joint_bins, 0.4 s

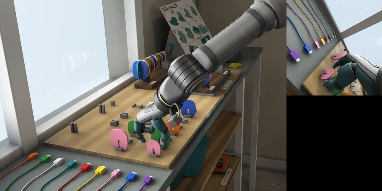R joints -30 35 15 85 -55 53 67, 516 263 54, -1 -26 -97, 100 0 -1, 27, tips 13 12 104, 12 67 105, 5 36 62. Torso joints 517. Base. Camera 167 987 457, 43 -84 -34, -90 -43 -6

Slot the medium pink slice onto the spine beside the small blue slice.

127 130 127 129 127 126 130 83 128 129 128 128 127 128 128 128 128 128 128 128 128
